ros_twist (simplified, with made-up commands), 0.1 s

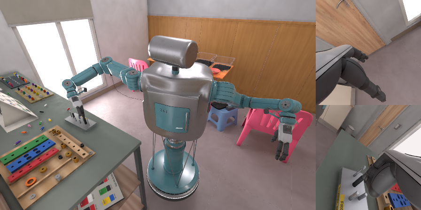R 258 -541 73, 17 21 -96, 61 75 27, 0, tips 21 44 80, 17 47 124, 6 44 74. L 144 542 49, 0 0 -100, -100 0 0, 96, tips 15 12 123, 21 -106 124, 4 -106 125. Base. Camera 833 165 676, -78 -28 -56, -33 94 -1

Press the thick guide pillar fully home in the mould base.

right_twist: {linear: {x: 0.000, y: 0.000, z: 0.000}, angular: {x: 0.00, y: 0.00, z: 0.00}}
right_gripper: {position: 0.000}
right_thumb: {thumb_x: 0.000, thumb_y: 0.000, thumb_z: 0.000}
right_index: {index_x: -0.001, index_y: 0.015, index_z: 0.002}
right_middle: {middle_x: 0.000, middle_y: 0.000, middle_z: 0.000}
left_twist: {linear: {x: 0.000, y: 0.000, z: 0.000}, angular: {x: 0.00, y: 0.00, z: 0.00}}
left_gripper: {position: 0.096}
left_thumb: {thumb_x: 0.000, thumb_y: 0.000, thumb_z: 0.000}
left_index: {index_x: 0.000, index_y: 0.000, index_z: 0.000}
left_middle: {middle_x: 0.000, middle_y: 0.000, middle_z: 0.000}
cmd_vel: {linear: {x: 0.000, y: 0.000}, angular: {z: 0.00}}
